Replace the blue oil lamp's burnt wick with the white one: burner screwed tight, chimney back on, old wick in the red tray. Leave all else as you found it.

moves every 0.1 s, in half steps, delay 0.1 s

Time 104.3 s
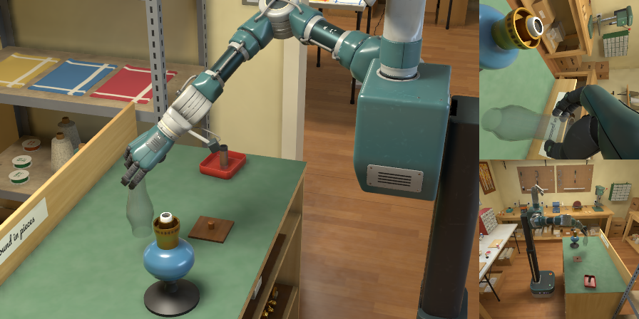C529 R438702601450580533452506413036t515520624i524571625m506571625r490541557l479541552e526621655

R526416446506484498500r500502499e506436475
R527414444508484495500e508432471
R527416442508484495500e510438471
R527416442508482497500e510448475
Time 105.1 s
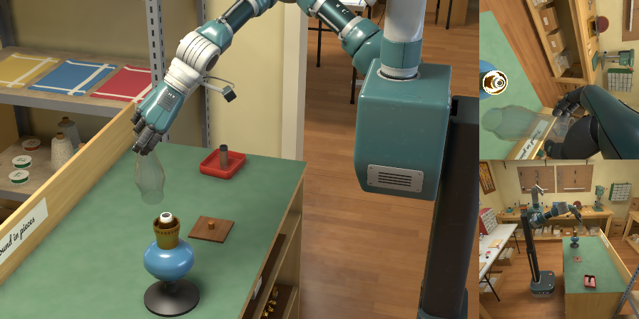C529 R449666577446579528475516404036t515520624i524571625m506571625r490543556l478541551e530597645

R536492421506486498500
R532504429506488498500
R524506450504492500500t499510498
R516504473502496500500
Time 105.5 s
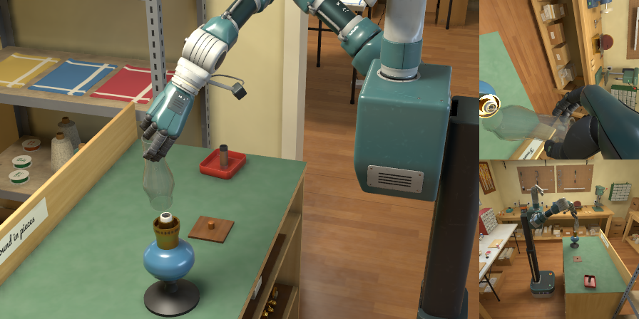C529 R456663562445580525486521403036t515520624i524571625m506571625r490543556l478541551e527593637

R509500487
hold
hold
hold
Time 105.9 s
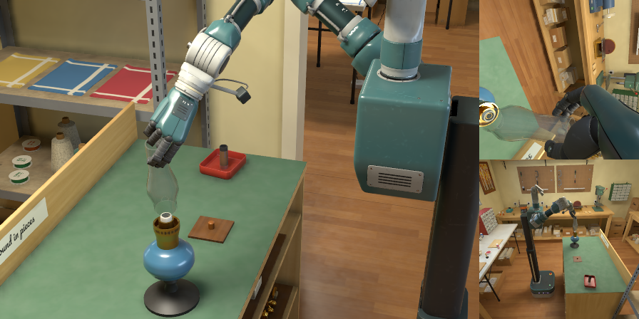C529 R458664558445579525488522403036t515519624i524571625m506571625r490543556l478541551e526592634

R502508496
R502518496
R504522496498500500500
R504520498
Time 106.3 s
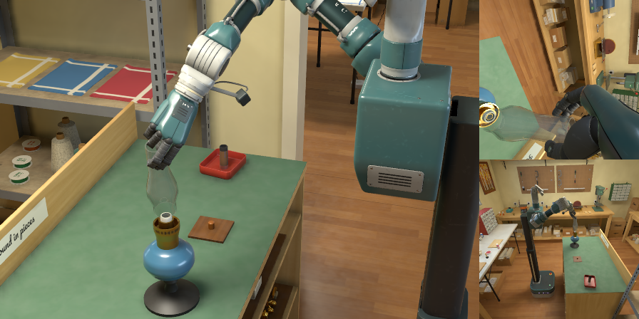C529 R458665558445580525488522403036t515519624i524571625m506571625r490543556l478541551e526593634

R504518500e496502498
R502514500
R502512502
R504512506
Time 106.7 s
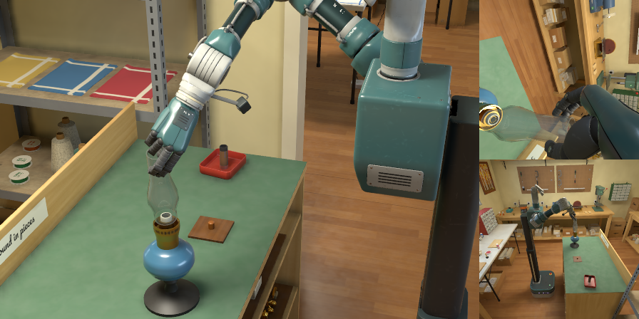C529 R458669558445580524488521403036t515519624i524571625m506571625r490543556l478541551e525594634

R504510506
R502508500
R501506492
R501502486
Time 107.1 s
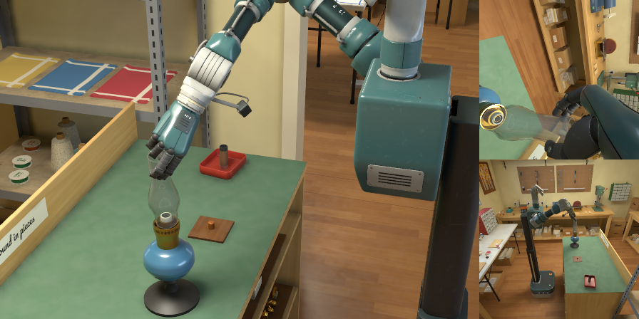C529 R458672560445580524488521403036t515519624i524571625m506571625r490543556l478541551e525595635

R501500484
R501502486
R502506498494500500500
R505508514488500503500
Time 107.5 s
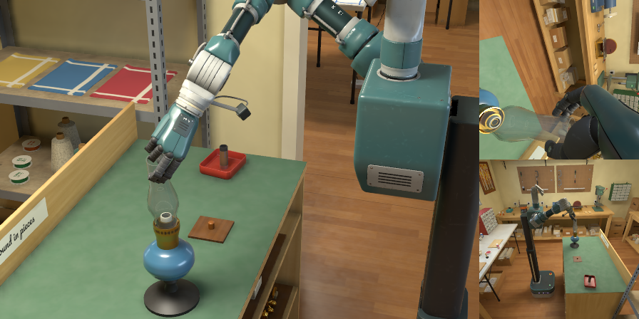C529 R457673557445580524488521403036t514519624i524571625m506571625r490543556l478541551e523595633

R506508530480500504500e518522553
R509508537476500502500e523530560
R509508537476500502500
R506508530480500502500t502511499m500494498
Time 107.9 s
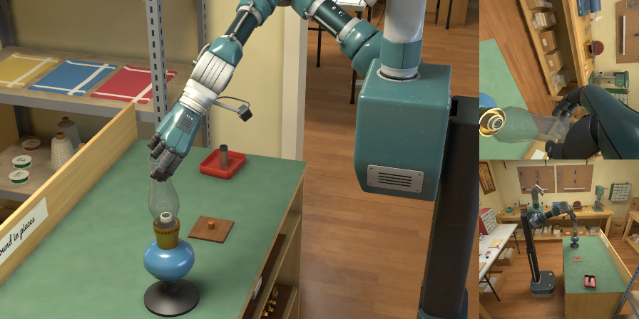C529 R458675563443581514488508401036t514519624i524571625m506571625r490543556l478541551e527599643

R503506516490500501500
hold
R503504494
R501504494500500500500
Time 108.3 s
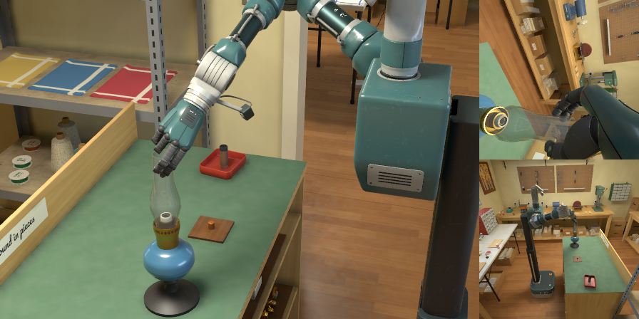C529 R459676567442581506488499401036t514519625i524571625m506570625r490543556l478541551e530604650

hold
hold
R504502498t502508499i500496500m500496499
Rt501503500i500499500m500499500
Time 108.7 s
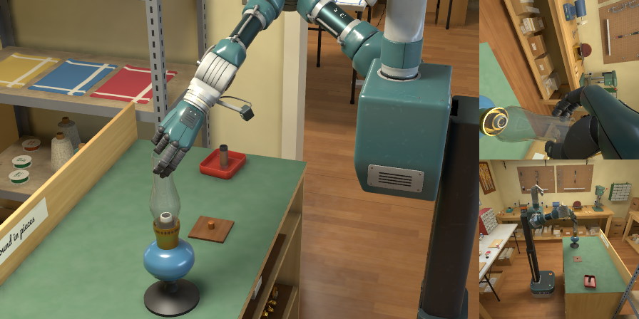C529 R459676567442581506488498401037t514519625i524571625m506570625r490543556l478541551e530604650

R504500496t500499500i500501500m500501500
R506498498t500499500i500501500m500501500
R510492497t500498500i500502500m500502500
R514484495t500498500i500503500m500502500
R526464494t500495500i500506500m500507500r500499501l500499501
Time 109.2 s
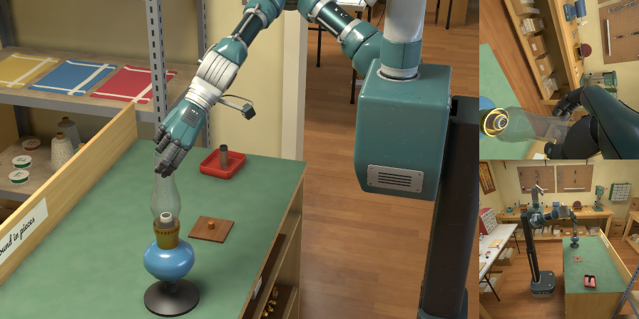C529 R460675567442582506488498401041t514517625i524573626m506573625r490543556l478541551e531604651

R538448493t501491500i500511500m500511500r500499502l501497503
R546440494t501487500i500515500m500515500r500498506l500498505e539462509
R548440492t501486500i500516500m500516500r500499504
R546440492t501491500r500499507l500500502
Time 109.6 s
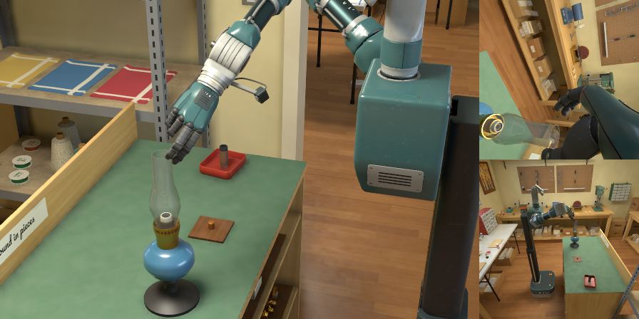C529 R468664566442581506488498401066t514506625i524587626m506586626r490541560l478539555e537598652

R542444493r500499505l500501503
R530456494r500499503
R520474494r500500502
R510488495r500500501l501500501
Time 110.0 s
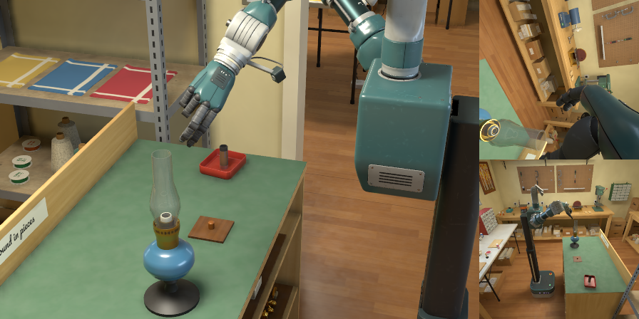C529 R476653566442581506488498401080t515499625i524594626m506595625r490540565l478540558e544593654

hold
Rl501500501
Rl500499501
hold
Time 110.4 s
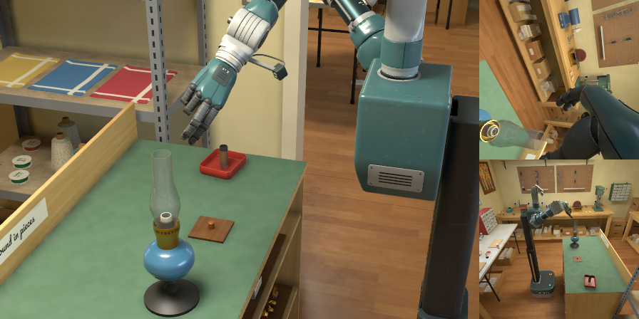C529 R476652565442582506488498401080t515499625i524594626m506595625r490540566l479540559e545592654

hold
hold
hold
hold
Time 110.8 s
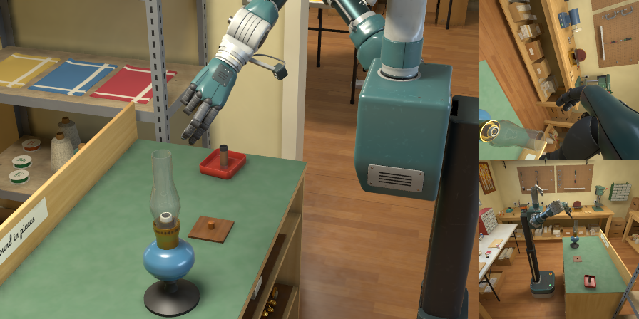C529 R476652565442581506488498401080t515499625i524594626m506595625r490540566l478539559e545592654

done
